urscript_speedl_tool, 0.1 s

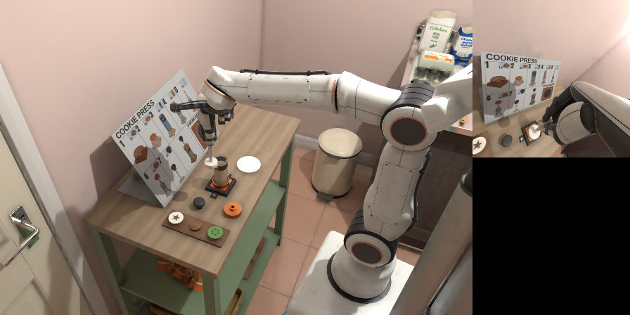R -79 783 929, -1 100 0, -18 0 98, 0, tips 21 55 176, 34 76 178, 9 71 178, -15 59 83, -30 58 75. Base. Camera 1057, 0 68 73, 100 0 0

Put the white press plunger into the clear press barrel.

speedl(in_tool([-0.094, 0.116, -0.019, 0.00, 0.00, 0.00]), a=5)
rq_move(254)
set_thumb([0.000, 0.000, 0.000])
set_index([0.000, 0.000, 0.000])
set_middle([0.000, 0.000, 0.000])
set_ring([0.000, 0.000, 0.000])
set_little([0.000, 0.000, 0.000])
set_base([0.000, 0.000, 0.00])
